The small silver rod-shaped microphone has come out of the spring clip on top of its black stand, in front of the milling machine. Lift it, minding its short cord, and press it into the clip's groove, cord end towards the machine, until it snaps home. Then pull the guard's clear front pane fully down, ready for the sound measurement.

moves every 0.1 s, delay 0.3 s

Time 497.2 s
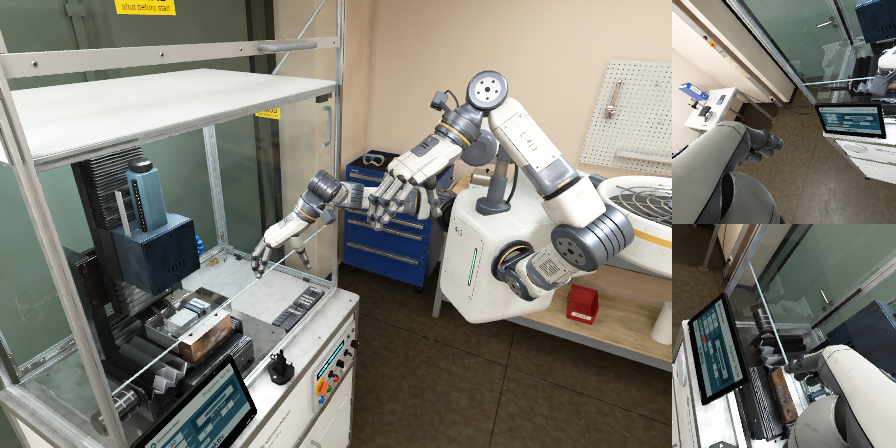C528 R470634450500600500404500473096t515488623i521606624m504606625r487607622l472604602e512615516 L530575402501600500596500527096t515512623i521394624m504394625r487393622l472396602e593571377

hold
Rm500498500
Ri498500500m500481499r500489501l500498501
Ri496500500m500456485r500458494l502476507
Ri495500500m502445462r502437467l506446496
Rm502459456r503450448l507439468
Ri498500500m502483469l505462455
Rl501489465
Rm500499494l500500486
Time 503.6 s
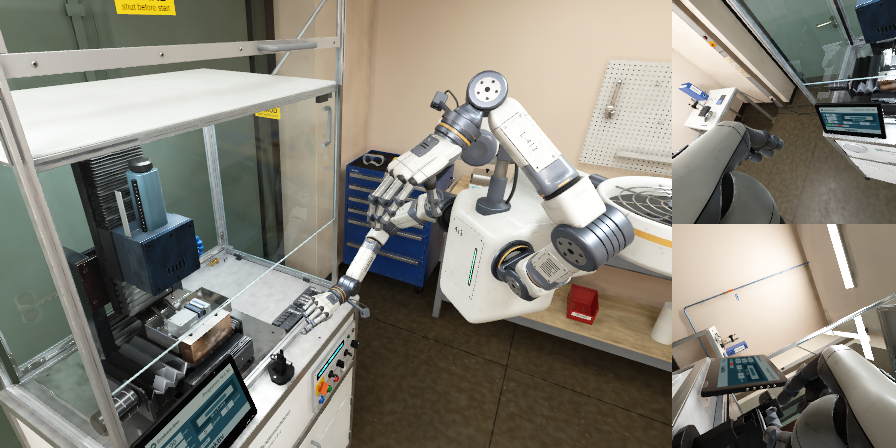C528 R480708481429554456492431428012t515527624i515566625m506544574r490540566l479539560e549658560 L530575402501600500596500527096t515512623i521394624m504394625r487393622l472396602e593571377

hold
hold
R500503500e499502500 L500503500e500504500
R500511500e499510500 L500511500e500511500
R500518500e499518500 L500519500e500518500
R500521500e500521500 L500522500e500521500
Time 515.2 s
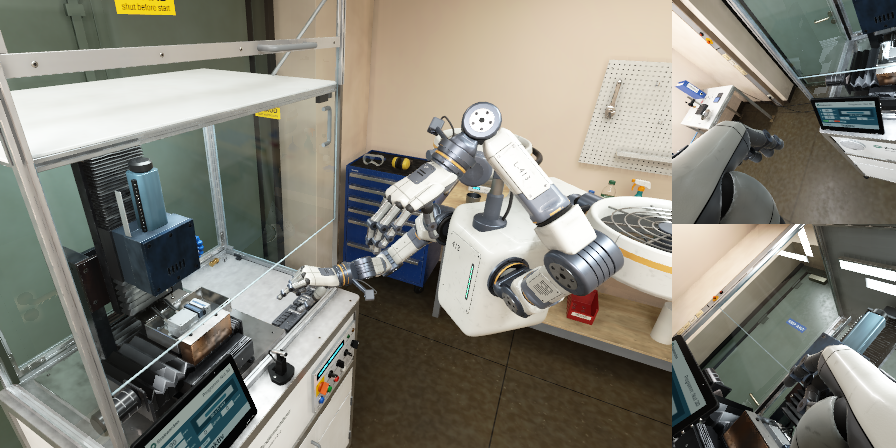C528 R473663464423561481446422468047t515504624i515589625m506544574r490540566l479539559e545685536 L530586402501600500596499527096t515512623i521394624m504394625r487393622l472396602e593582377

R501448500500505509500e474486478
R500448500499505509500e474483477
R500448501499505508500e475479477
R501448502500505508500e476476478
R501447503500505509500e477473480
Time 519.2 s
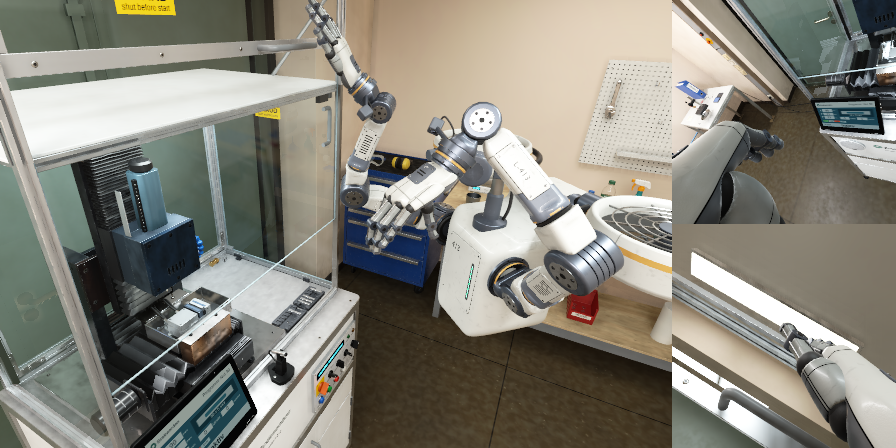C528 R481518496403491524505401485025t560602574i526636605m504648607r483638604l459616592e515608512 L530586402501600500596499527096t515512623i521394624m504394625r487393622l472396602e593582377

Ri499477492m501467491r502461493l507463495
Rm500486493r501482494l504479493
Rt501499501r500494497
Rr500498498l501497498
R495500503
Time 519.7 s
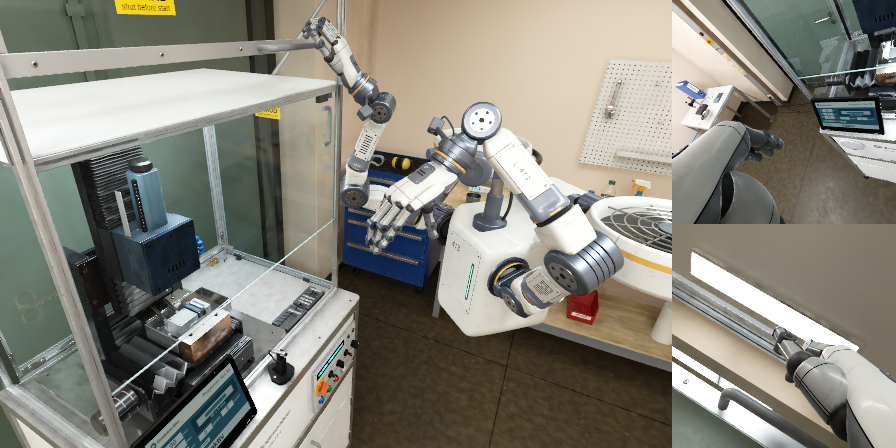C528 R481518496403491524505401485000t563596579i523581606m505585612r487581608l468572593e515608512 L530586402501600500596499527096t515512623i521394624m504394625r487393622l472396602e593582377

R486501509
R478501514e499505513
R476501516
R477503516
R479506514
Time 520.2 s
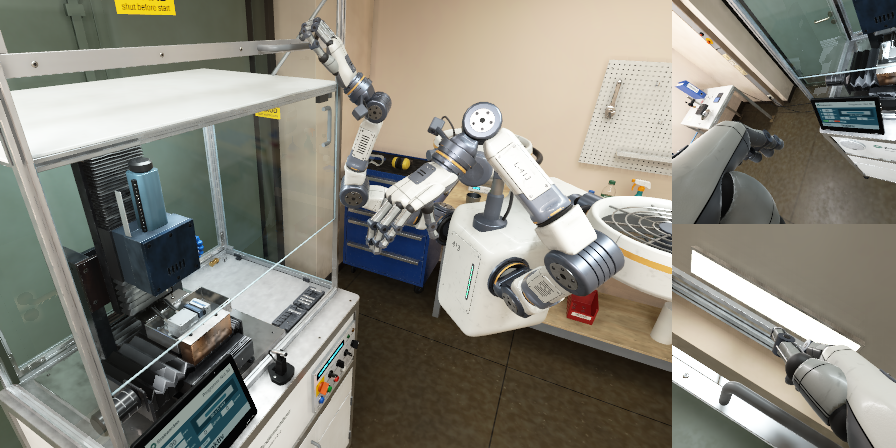C528 R476518499403492524505401485000t564595580i523580605m505584611r487579606l469569591e515610514 L530586402501600500596500527096t515512623i521394624m504394625r487393622l472396602e593582377

R484511510
R492516505
R498525501
R500535501
R499545500
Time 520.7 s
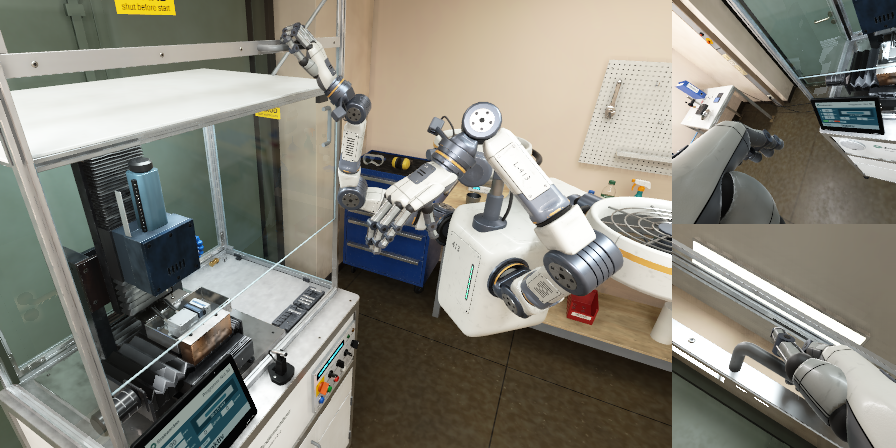C528 R467523505403491524505401484000t564595580i523580605m505584611r487579606l469569591e514615519 L530586402501600500596500527096t515512623i521394624m504394625r487393622l472396602e593582378

R499550500i500500499l500497500
R499552500499500500500l500496500
R499550501i500499499
R499551501e509546512
R499551501l499496499e513546512
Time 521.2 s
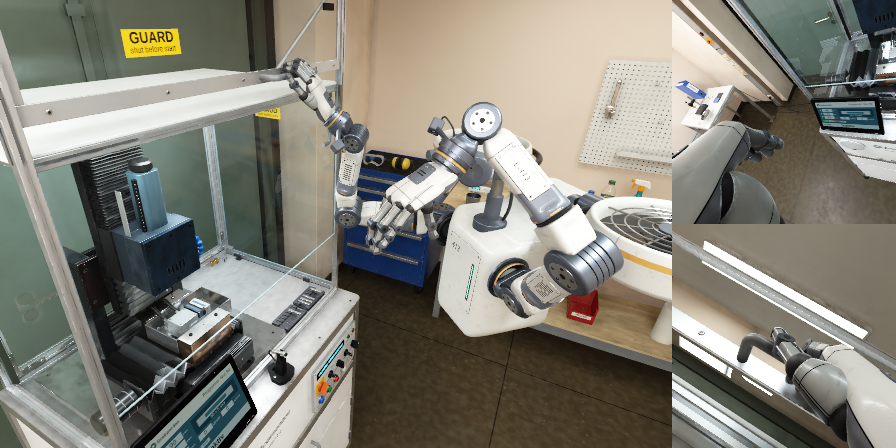C528 R467545505403492524504401484000t564595580i523581605m505584611r487579606l468571591e513635524 L530586402501600500596500527096t515512623i521394624m504394625r487393622l472396602e593582377

R499552501i500499500e516546509
R499550501498500501500l500496499e519545508
R499550502e523545506
R499550502e527545504
R499548502l499496500e529542502
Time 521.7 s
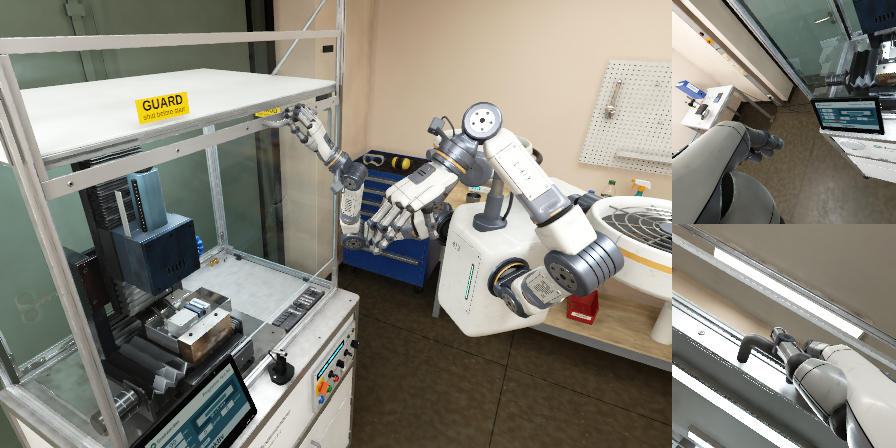C528 R467571505403492524504401483000t564595580i523580604m505584611r487579606l468569591e520658531 L530586401501600500596499527096t515512623i521394624m504394625r487393622l472396602e593582377

R499544502i500500501e528536500
R499536502
R499530502
R499524502
R499517503
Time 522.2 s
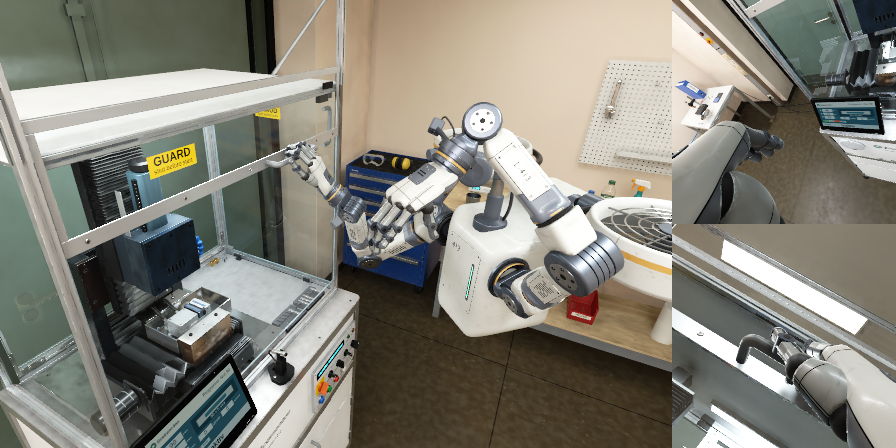C528 R467593505403492524504402483000t564595580i523580605m505584611r487579606l468568591e533676532 L530586401501600500596499527096t515512623i521394624m504394625r487393622l472396602e593582377

R499511502
Rl499498499
Ri500500499
R499505502
hold
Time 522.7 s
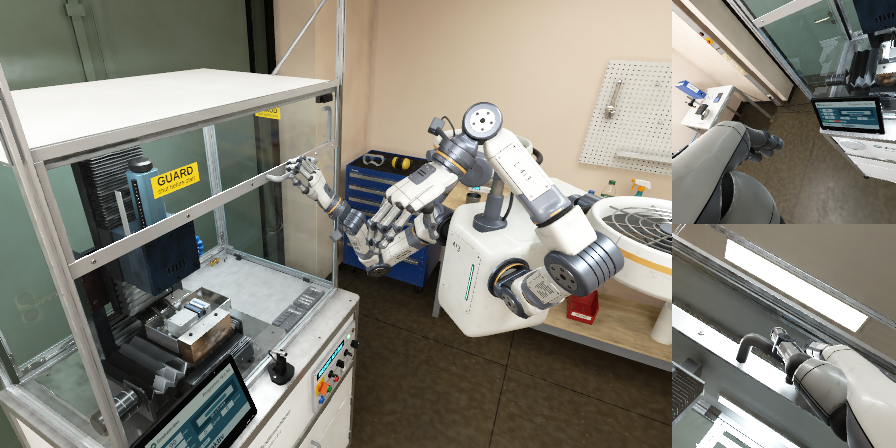C528 R467599505403492524504402482000t564595580i523581605m505584611r487579606l468569591e538681532 L530586401501600500596500527096t515512623i521394624m504394625r487393622l472396602e593582377

R499500502
R499491502i500498500l500495499
R501483500
R506479496l500499500
R515482491i500501500l500503501
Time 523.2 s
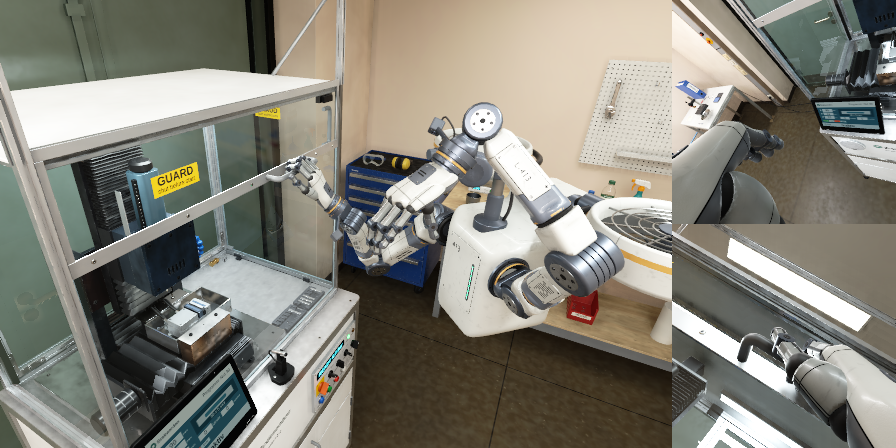C528 R467598505403493524503402483000t564595580i523581605m505584611r487579606l468567590e537680532 L530586401501600500596500527096t515512623i521394624m504394625r487393622l472396602e593582377

R525489485i500501500
R531494481e495498487
R533496480e495499484
R527498484e496499485
R513499492e498500492
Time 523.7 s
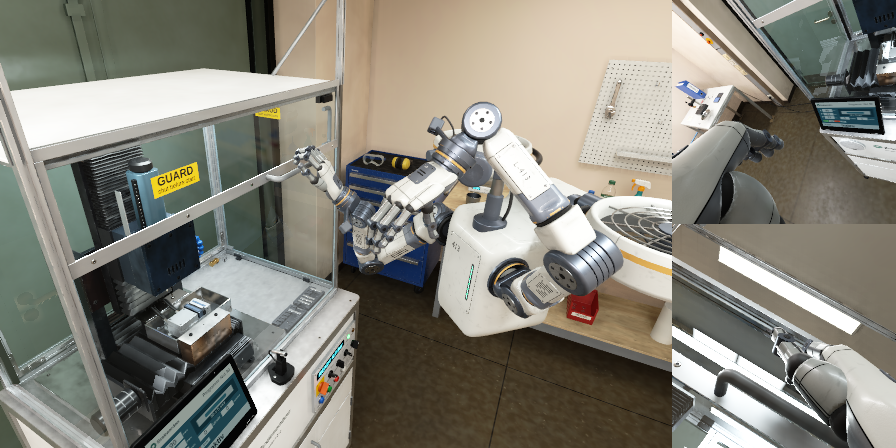C528 R477590499403491524505401485000t564595580i523580605m505584611r487579606l468568591e531676527 L530586402501600500596500527096t515512623i521394624m504394625r487393622l472396602e593582377

R503500498
hold
hold
hold
hold
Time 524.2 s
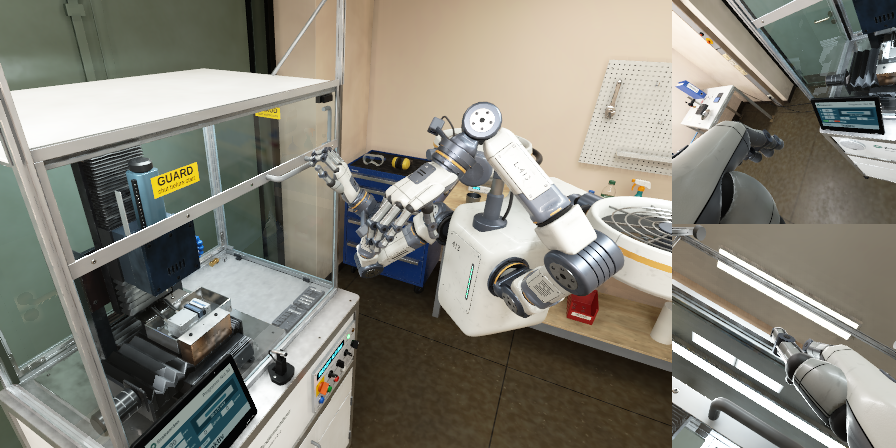C528 R484590495403491524505401485000t564595580i523581605m505584611r487579606l468568591e530676523 L530586402501600500596499527096t515512623i521394624m504394625r487393622l472396602e593582377

hold
hold
hold
hold
hold
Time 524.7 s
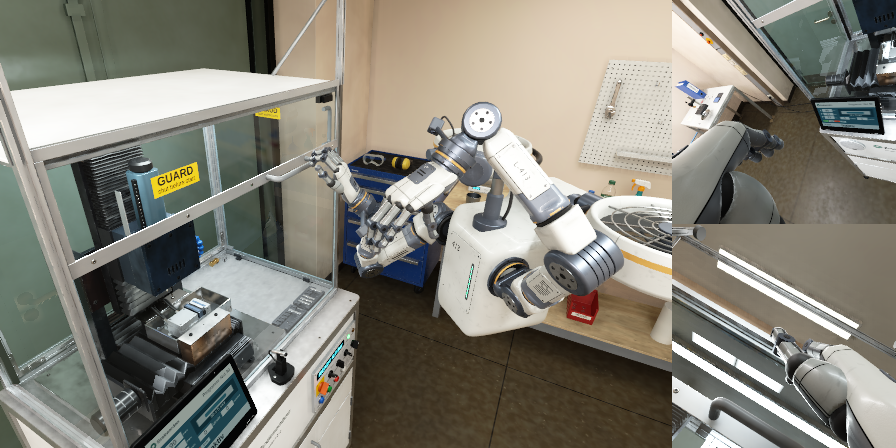C528 R484590495403491524505401485000t564595580i523581605m505584611r487579606l468568591e530676523 L530586402501600500596499527096t515512623i521394624m504394625r487393622l472396602e593582377

hold
hold
hold
hold
hold
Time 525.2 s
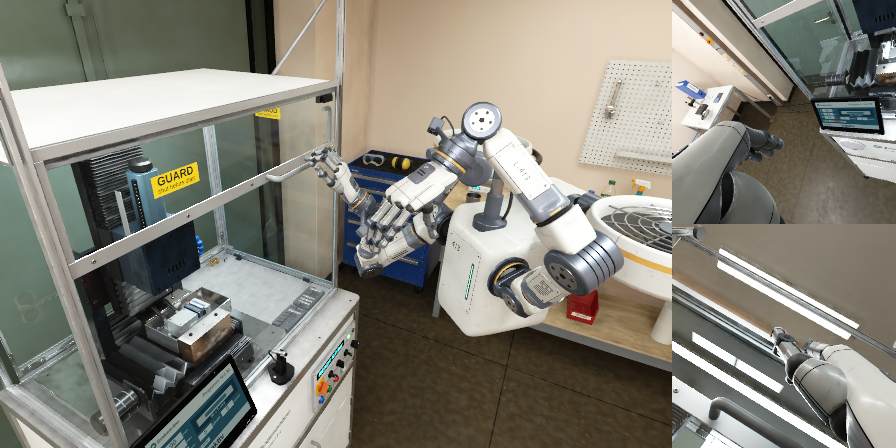C528 R484590495403491524505401485000t564595580i523581605m505584611r487579606l468568591e530676523 L530586402501600500596499527096t515512623i521394624m504394625r487393622l472396602e593582377

done
